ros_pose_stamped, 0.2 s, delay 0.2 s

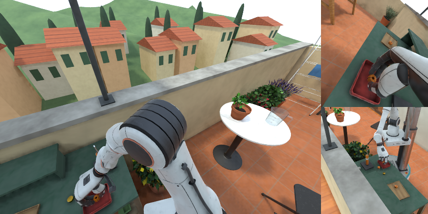R 281 432 806, -1 -1 -100, -27 96 -1, 20, tips 21 45 176, 34 86 178, 9 87 178, -15 60 80, -31 59 72. Base. Camera 25 141 1565, 77 -16 -62, -20 -98 0
pose: {position: {x: 0.2814, y: 0.4319, z: 0.8056}, orientation: {x: 0.136, y: -0.991, z: 0.004, w: 0.004}}
gripper: {position: 0.0202}
thumb: {thumb_x: 0.0211, thumb_y: 0.0452, thumb_z: 0.1758}
index: {index_x: 0.0336, index_y: 0.0864, index_z: 0.1783}
middle: {middle_x: 0.0089, middle_y: 0.0871, middle_z: 0.1777}
ring: {ring_x: -0.0145, ring_y: 0.0605, ring_z: 0.0795}
little: {little_x: -0.0312, little_y: 0.0592, little_z: 0.0720}
base: {forward: 0.0000, left: 0.0000, turn_left: 0.000}

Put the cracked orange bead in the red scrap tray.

pose: {position: {x: 0.2811, y: 0.4321, z: 0.7904}, orientation: {x: 0.136, y: -0.991, z: 0.002, w: 0.003}}
gripper: {position: 0.0056}
thumb: {thumb_x: 0.0223, thumb_y: 0.0549, thumb_z: 0.1738}
index: {index_x: 0.0331, index_y: 0.0801, index_z: 0.1766}
middle: {middle_x: 0.0087, middle_y: 0.0820, middle_z: 0.1758}
ring: {ring_x: -0.0148, ring_y: 0.0609, ring_z: 0.0792}
little: {little_x: -0.0305, little_y: 0.0591, little_z: 0.0719}
base: {forward: 0.0000, left: -0.0001, turn_left: 0.000}
